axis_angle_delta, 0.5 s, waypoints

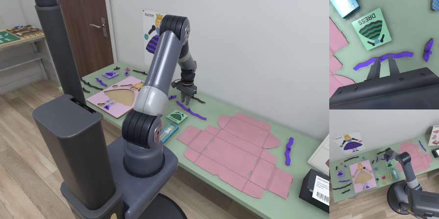R 547 116 71, 0 0 -100, 16 99 0, 24. Base. Camera -304 -357 763, 64 46 -61, 60 -80 2

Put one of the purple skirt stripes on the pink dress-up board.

position: 1.8 -2.4 -2.0; rotation: -0.28 -0.43 -0.86 0.5
